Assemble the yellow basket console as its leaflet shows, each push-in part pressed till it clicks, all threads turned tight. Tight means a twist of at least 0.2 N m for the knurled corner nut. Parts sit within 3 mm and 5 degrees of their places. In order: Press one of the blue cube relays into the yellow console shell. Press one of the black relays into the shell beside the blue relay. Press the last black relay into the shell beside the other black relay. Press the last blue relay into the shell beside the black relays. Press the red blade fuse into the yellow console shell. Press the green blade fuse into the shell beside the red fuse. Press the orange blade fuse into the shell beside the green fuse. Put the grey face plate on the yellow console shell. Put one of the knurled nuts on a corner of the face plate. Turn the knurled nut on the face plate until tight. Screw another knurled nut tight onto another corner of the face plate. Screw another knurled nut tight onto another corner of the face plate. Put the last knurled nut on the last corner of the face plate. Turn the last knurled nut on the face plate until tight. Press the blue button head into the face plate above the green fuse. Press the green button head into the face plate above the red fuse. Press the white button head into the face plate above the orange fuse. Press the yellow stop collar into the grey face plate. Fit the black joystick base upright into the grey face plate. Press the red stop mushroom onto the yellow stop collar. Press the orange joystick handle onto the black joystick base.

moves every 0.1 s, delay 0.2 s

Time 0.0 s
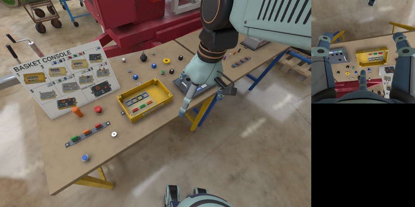C555 R532584316500600500401500511142t500418647i571541647m429541647e554505233

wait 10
R500496500
R500488501e500490500
R500481501501500500500e499480500
R500479502e499475500
R500483502e499476501
R500491499499500500500e499484502
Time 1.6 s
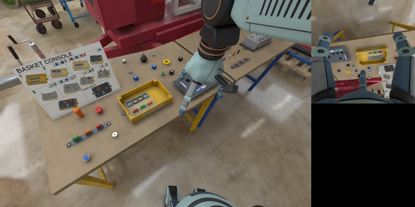C555 R532582316500600501401500511142t500418647i571541647m429541647e554505234

R500500498
hold
R500499497
hold
hold
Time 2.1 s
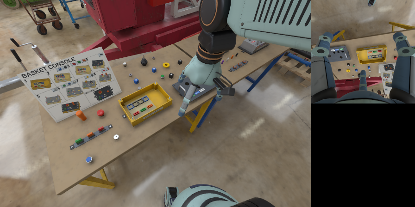C556 R532585316500600500401500510142t500418647i571541647m429541647e554504234

B502499502
B508498509
B518495520
B529492531
B537490540
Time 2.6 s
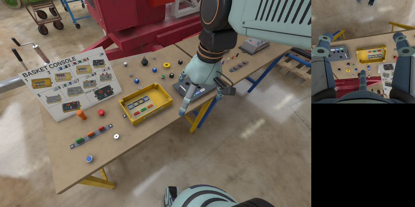C555 R532584317500600500401500511142t500418647i571541647m429541647e554504235

B545488549
B552486556
B557485562
B561485566
B565485571
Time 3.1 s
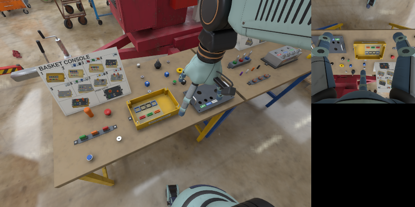C555 R532584317500600500401500511142t500418647i571541647m429541647e554504235

B566485571
B564485569
B561485567
B557486563
B551487556
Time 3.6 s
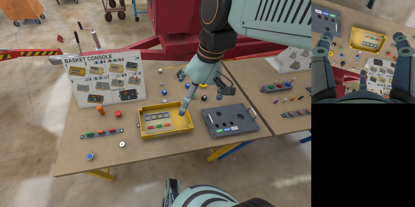C556 R532585316500600500401500511142t500418647i571541647m429541647e554504234

B545488549
B536490540
B528492531
B517495520
B508498509
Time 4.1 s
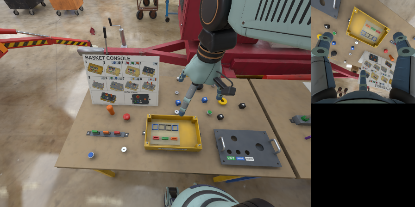C556 R532585316500600500401500511142t500418647i571541647m429541647e554504234

hold
hold
hold
hold
hold
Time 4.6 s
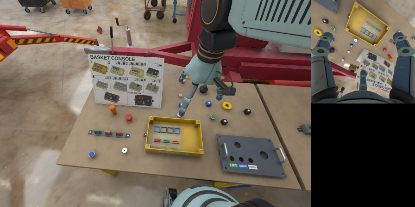C555 R532584316500600500401500511142t500418647i571541647m429541647e554504234

hold
hold
R502505509t500509500i492495500m508495500
R505513520500501500500t500512500i490494500m510494500
R506529530500502500500t500511500i490495500m510495500
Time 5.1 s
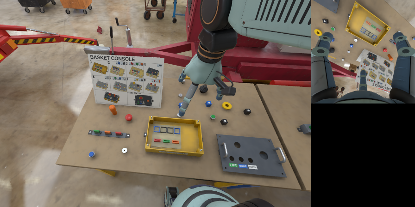C555 R532585317500600500401500510142t500418647i571541647m429541647e554504234

R507543534500503500500t500508499i491495499m509495499
R508552536500503500500t500506500i491495500m509495500
R508554535501503500500t500505500i491494500m509494500
R508556535501503500500t500506500i490494500m510494500
R508556534501503500500t500507500i490494500m510494500
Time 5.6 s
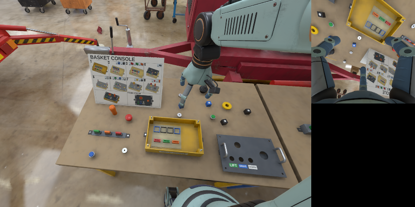C555 R536605334500600499401500515111t500435647i554531647m446531647e550507253

R507555533502503500500t500508500i490495500m510495500
R507557533502504500500t500508500i490494500m510494500
R507557532501503499500t500508500i490494500m510494500
R506555529501503499500t500508500i490494500m510494500
R505547522t500508500i494497500m506497500
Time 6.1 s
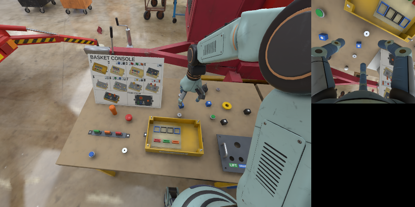C555 R541636352500600499402500521082t500446647i540523647m460523647e548520281

R503535515501502500500t500511500i495497500m505497500
R501520508t500512500i496498500m504498500
Rt500508500i499499500m501499500
R500500500t500507498i488493496m512493496
Rt500504500i499499500m501499500
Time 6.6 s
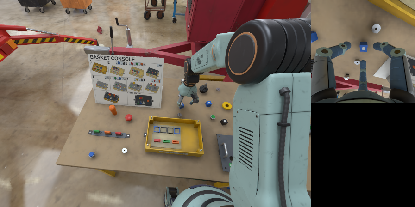C555 R543655361500600499403500524057t500461647i531518647m469518647e548534298

R500502500t500508498i491495497m509495497
R499511500501502500500t500501501i505503502m496503502
R498520500501503500500
R499522501500502500500
R500520501i502501500m497501500
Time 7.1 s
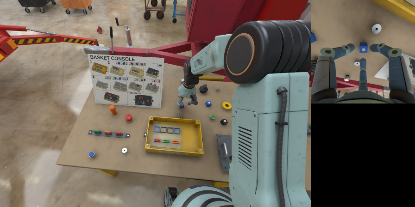C555 R542659362500600500403500526045t500468646i526515646m475515646e548535299

R500511500
R500503500
hold
Rt500505500i496498500m504498500
hold
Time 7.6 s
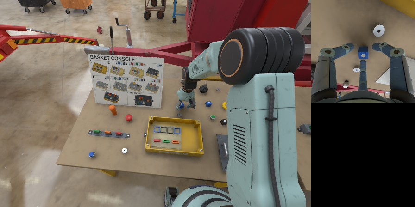C555 R542665362500600500404500527051t500466647i529517646m471517646e547539303

Rt500505500i496498500m504498500
Rt500505500i496498500m504498500
Rt500505500i496498500m504498500
Rt500505500i496498500m504498500
Rt500505500i496498500m504498500
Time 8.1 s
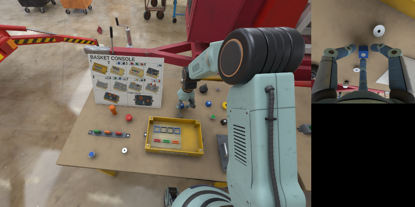C555 R542665362500600500404500527039t500473647i524514646m475514647e547539303

Rt500505500i496497500m504498500
Rt500505500i496497500m504497500
Rt500505500i496497500m502499500
Rt500506497i492495496m508495496
Rt500518490i478487486m523487486
Rt500526483i468481476m533481476
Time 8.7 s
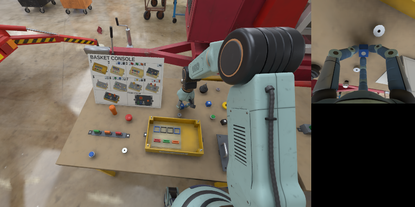C555 R542665362500600500404500527028t500480647i520511647m479512647e547539303

Rt500521488i474485482m526485483
Rt500516491i477488485m522488486
Rt500517490i476487484m523487485
Ri475486483m524487484
Rt500518489i474486482m525486483
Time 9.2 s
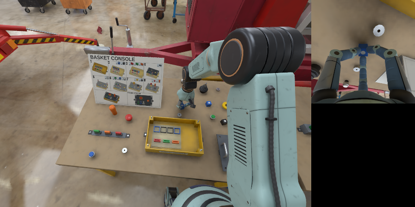C555 R542665362500600500404500527018t500486644i516509645m484509644e547539302

hold
Rt500520488i473485480m527485481
R500501500i472484479m528485480
R500500500
R500499500t500512493i480489488m519489488
Rt500495500i498500498m501500498
R500499500t500482502i512507502m488507502
Rt500480502i514510502m485510502
Rt500484502
Rt500494501i507504501m494504501
R500498500t500499500i502501500
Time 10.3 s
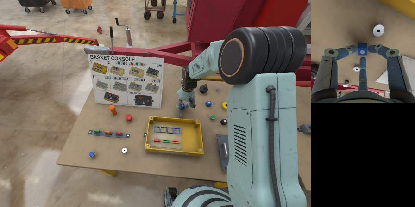C555 R542665362500600500404500527039t500471646i523513646m477513646e547539302

R500489500t500501500
R500481500
R500480500
R500484500
R500491500
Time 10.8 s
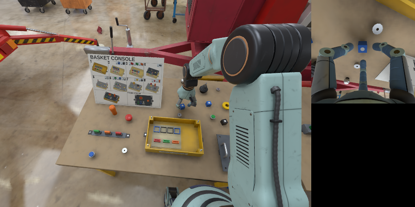C555 R542660362500600500404500527052t500466646i529517647m470517647e548536300

hold
hold
R501506496
R503512493500501500500
R503517494
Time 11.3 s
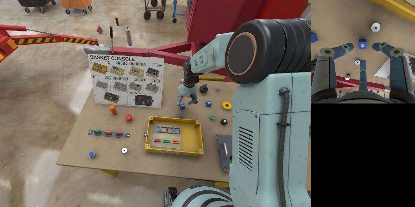C555 R542656362500600500404500527052t500466646i529517646m470517647e548534298

R501518497
R500517499
R500512500
R500507500
R500502500
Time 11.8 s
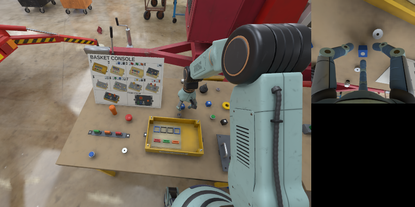C555 R543664360500600500404500528052t500466646i529517646m470517647e548537301

R500500500
Rt500505500i496498500m504498500
hold
Rt500505500i496498500m504497500
Rt500505500i496497500m504497500
Rt500505500i496497500m504497500
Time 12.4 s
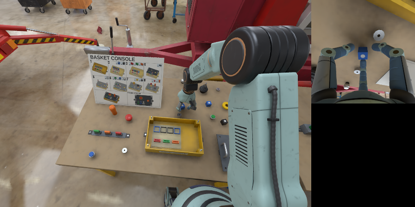C555 R543666360500600500404500528046t500469646i527516646m473516647e548538302

Rt500505500i496498500m504498500
Rt500505500i496498500m505498500
Rt500505500i496498500m505498500
Rt500505500i496498500m505497500
Rt500499500i496498500m500499500
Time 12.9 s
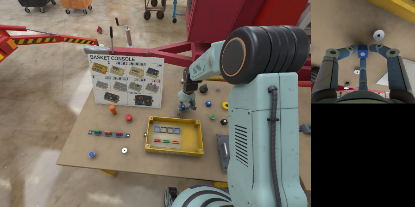C555 R543666360500600500404500528033t500477647i521512646m478513647e548538302

Rt500502499i499499499m502498498
Rt500514494i485491492m517490491
Rt500525487i473484482m530483481
Rm528483482
Rt500522488m526483483
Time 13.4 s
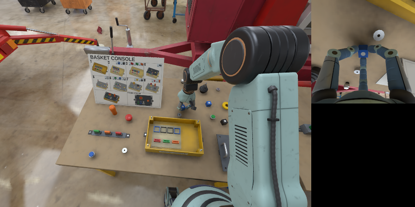C555 R543666359500600500404500528027t500479646i518510646m481512646e548538302

hold
hold
R498484498
R494469494500501500500
R482464482499504500500t500523488i473484482m526481482
R470467470499508500500t500525486i471483480m528480480
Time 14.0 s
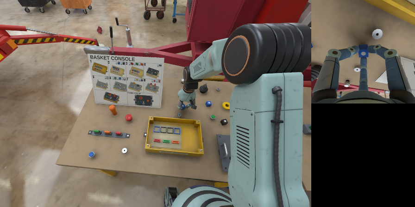C556 R542661359500600500404500528025t500480646i518510646m482512646e548537300

R461472463499510500500t500526485i470482478m529480478
R457479458498511500500t500517490i479489484m521489484
R456486456498511500500t500518489i478488482m523488482
R464492464498509500500t500493506i507505507m494505507
R482497482t500495505i506504507m494504507
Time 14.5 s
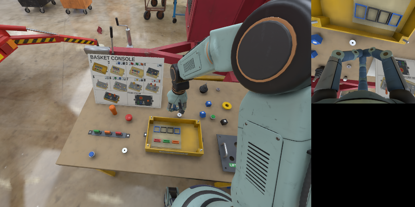C555 R523646341501600499410501544000t500493641i505502639m494502640e541523284

Rt500498504i505504506m496503506
Rt500502502i500501503m500500503
Rt500504501i497499501m504498501
Rt500505500i495497500m505497500
R503498500t500491500i506504500m493504500
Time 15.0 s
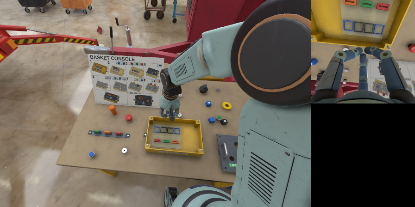C555 R516645334500600498413501549006t500490647i510506647m490505647e538520279

R513492501499501502500t500483499i517510499m482510499
R527489503497503505500t500479499
R544494504495506509500i512507500
R554501506494508512500
R559506506493509514500
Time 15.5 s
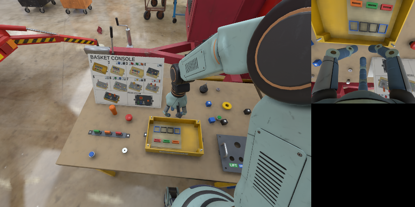C555 R525641335495600495414498552035t500474646i522513646m478513647e542518278

R560509506493509515500
R560512506494508515500
R558514505495508514500
R558516505495509514500
R557518505496509514500
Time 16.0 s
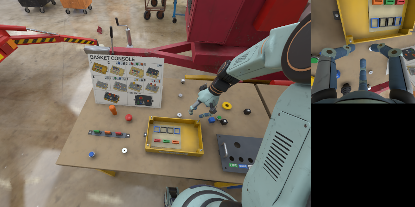C555 R556646337466593487427482566043t500470646i525515647m474514647e562524286

R555520505496508515500
R550521504497507514500
R538520503498506510500
R525517502499504506500
R511510501
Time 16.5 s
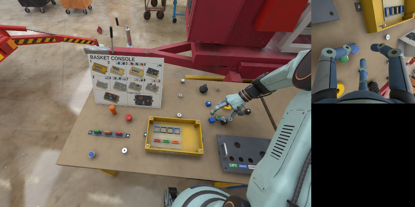C555 R585655339440579488444469577043t500470646i525515647m474514647e587542296

hold
hold
R500500500
R499501499i499499500m501500500
R496504499500501500500t500503499i495497498m505497498
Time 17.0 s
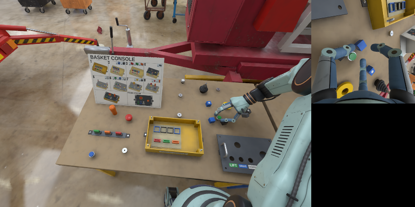C555 R590659340437577489447468579043t500470646i525515647m474514647e594549298

R493508498t500501501i500499500m501500500
R491510498t500502500i496498499m504498499
R491510498t500499501i501501501m499501501
R492510498t500503499i496498499m504498499
R493509498t500501500i500500501m500500501
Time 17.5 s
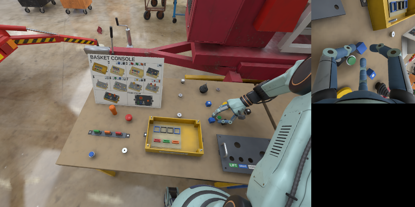C555 R586662339437577489448468579037t500472646i522513646m477513646e593549298

R494507499t500504499i496497499m504498499
R495505499t500500501i502501501m498501501
R497503499
hold
hold
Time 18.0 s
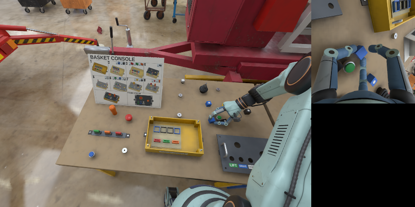C555 R583666338437577489448468579034t500474646i521512646m479512646e592551300

Rt500503500i498499500m502499500
Rt500506500i495497500m504497500
Rm505497500
Rt500501500i499499500m501499500
Rt500504498i496498498m505497498
Rt500505498i495497498m506496497
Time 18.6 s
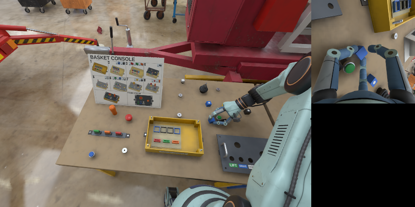C555 R583666338437577489448468579029t500477647i519511647m480512647e592551300

Rt500506498i495497498
hold
Rm504495498
Rm504494498
hold
hold
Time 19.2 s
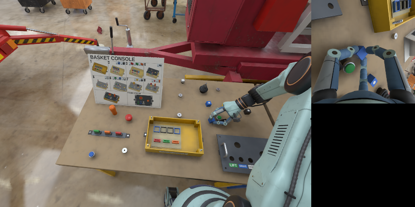C555 R583666338437577489448468579023t500479646i514508645m482512646e592551300

R500497500
R500494501
R500491500
R500490500
R500489500
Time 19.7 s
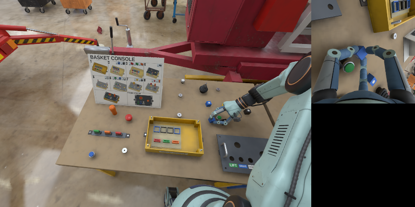C555 R583665338437577489448468579023t500479646i514508645m481512646e592550300

R500491500
R500495500
hold
hold
R499492502501502495500
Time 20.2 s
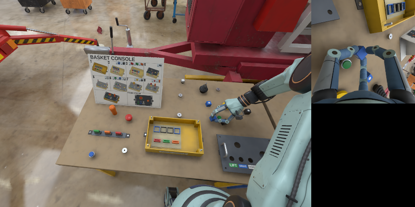C555 R583661338437577489448468579023t500479646i514508645m481512646e591547298

R497486503502503490500
R494488503502504485500
R493493505502506480500
R493496506502506477500
R493499506502506477500
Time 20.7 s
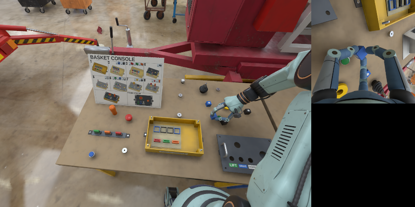C555 R582657340447585493447473581023t500479646i514508645m481512646e585539294

R493501506501506477500
R492502506501506477500m504493498
R491504506501506477500
R492505505500506477500
R493505506499507478500
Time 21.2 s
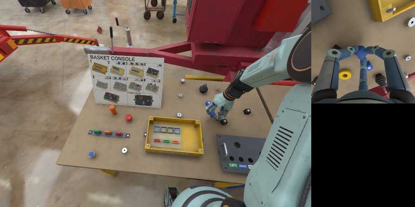C555 R579657343487599499450494586023t500479646i514508645m481512646e569529290

R493507505498507477500
R494508504497506477500
R495508505498506478500
R496510504498506480500
R497511503498504485500
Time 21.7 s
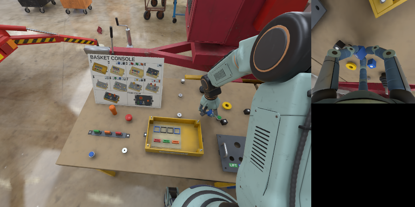C555 R577660346529596496463516591023t500479646i514508645m481511647e556532296

R498511501499502492500
R500510500
R501507500
R500505500
R500504500
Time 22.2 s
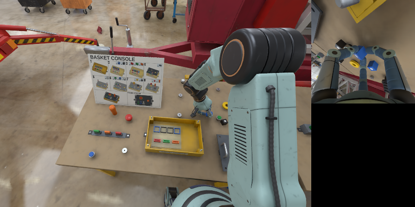C555 R576666347549586491473525593023t500479646i514508645m481511647e549540303

R500503500
hold
hold
R500500499
hold
R500500500t500503499m504495498
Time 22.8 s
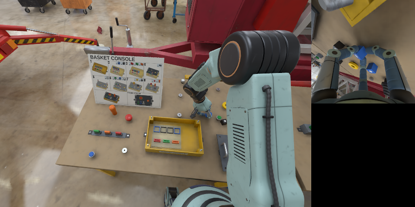C555 R576668347549586491473525593023t500479646i514508645m481511647e549542304

Rt500501500m501498500
Rt500499500i501501500m499501500
Rt500497500i503502500m497502500
Rt500496499i505503500m496502499
Rt500496500
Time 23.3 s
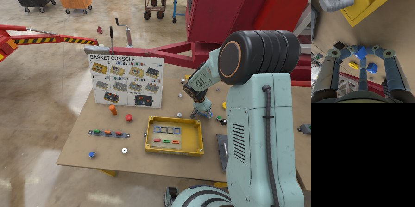C555 R576668347549586491473525593025t500478647i514508644m480512647e549542304

Rt500498500i505503501m498500500
Ri504502501
Ri504502502
Rm501500500
Ri502501501
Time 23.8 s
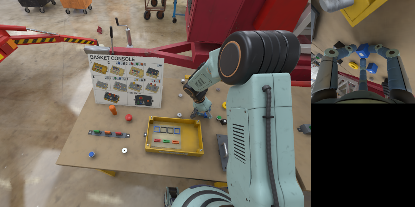C555 R576668347549586491473525593035t500474647i520511645m476513647e549542304

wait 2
R498496500t500497500i503502500m497501500
R496492501
R494486501m498501500
R492481502
R490477502
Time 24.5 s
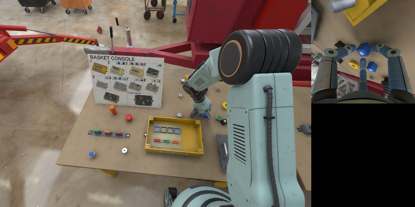C555 R575666347549586491473525593041t500472647i524514646m475514647e548540303

R489476502
R493485501
hold
hold
hold
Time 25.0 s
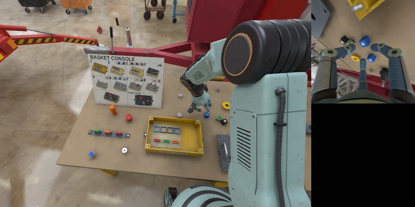C555 R570655348549587491473525593042t500471647i525515647m475515647e546534298

R503494499500497503500t500495500i504502500m496502500
R506488499501492508500
R510491497501485516500
R513499496500479521500
R514504498499477524500
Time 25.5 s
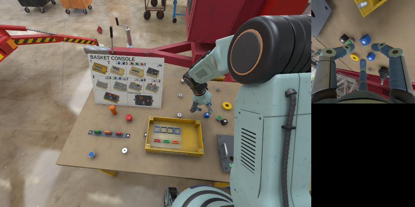C555 R572653348545589494467523591048t500467647i528516647m472516647e549531295

R513507499497478523500
R510510500497481518500
R507511501497486513500
R503507500498492507500
hold
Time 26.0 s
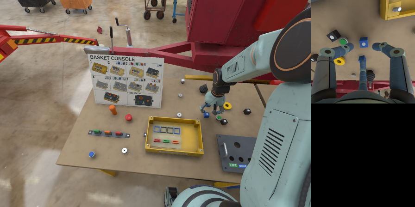C555 R577655347507600502429504570052t500466647i529517647m471516647e562527290

hold
hold
R499511499
R499522499500499501500
R499523500
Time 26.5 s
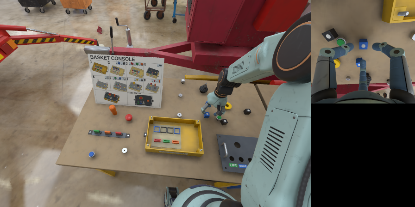C555 R577657347501600500424500565052t500466647i529517647m471516647e565529291

R500519500
R500511499
hold
hold
Rt500505500i496498500m505498500
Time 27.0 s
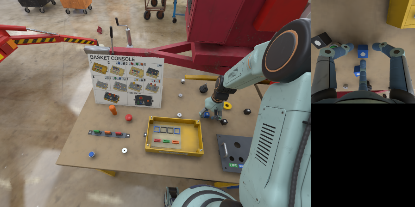C555 R577667346500600500423500564052t500466647i529517647m471516647e566534297

hold
Rt500505500i496498500m505498500
Rt500505500i496498500m505497500
Rt500505500i496498500m505497500
Rt500505500i496498500m505497500
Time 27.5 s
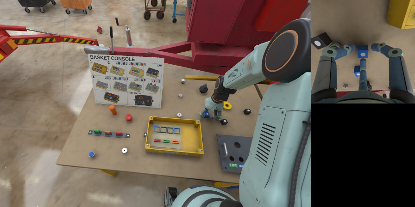C555 R577667346500600500423500564043t500471647i526515647m475515647e566534297

Rt500505500i496497500m505497500
Rt500505500i496497500m505497500
Rt500505500i496497500m505497500
Rt500506498i493496497m508495497
Rt500517491i478488487m522487486
